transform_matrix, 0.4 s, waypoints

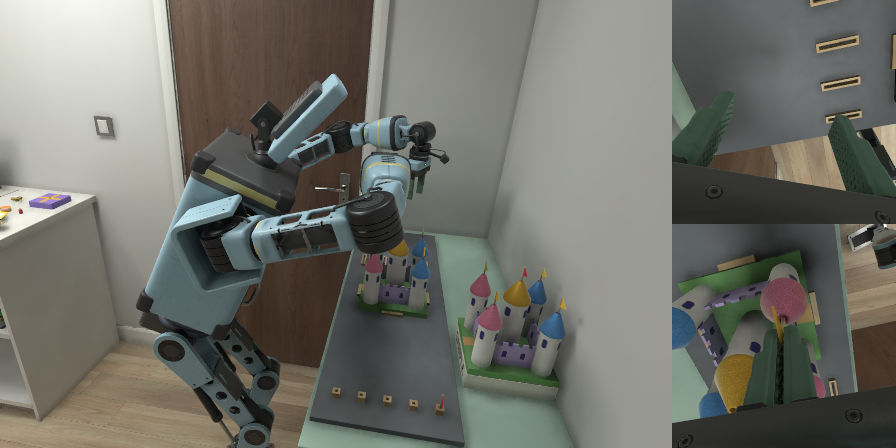R 412 -43 1087, 0 0 -100, -98 20 0, 2. L 577 286 1115, 0 0 -100, -58 -82 0, 74. Base. Camera 258 -1063 1570, 4 92 -40, 100 -2 5
right matrix: -0.196 -0.981 0.003 0.412 -0.981 0.196 0.002 -0.043 -0.003 -0.003 -1.000 1.087; gripper: 0.002
left matrix: 0.817 -0.576 0.002 0.577 -0.576 -0.817 -0.004 0.286 0.004 0.002 -1.000 1.115; gripper: 0.074
base: 0.000 0.000 0.000

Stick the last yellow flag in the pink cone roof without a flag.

right matrix: -0.196 -0.981 0.003 0.412 -0.981 0.196 0.001 -0.045 -0.002 -0.003 -1.000 1.078; gripper: 0.000
left matrix: 0.812 -0.584 -0.003 0.577 -0.584 -0.812 -0.001 0.286 -0.002 0.003 -1.000 1.115
base: -0.001 0.000 0.000
